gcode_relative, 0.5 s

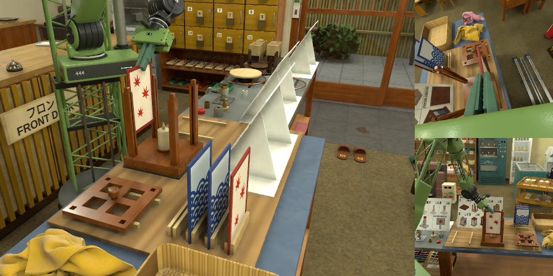R 775 14 294, 48 -57 -67, -77 -64 0, 3. Base. Camera 1764 -292 566, -79 43 -43, 47 88 1

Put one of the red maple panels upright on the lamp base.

G91 G1 X0.6 Y-0.1 Z-55.9 A0.0 B0.0 C0.0 S0.3
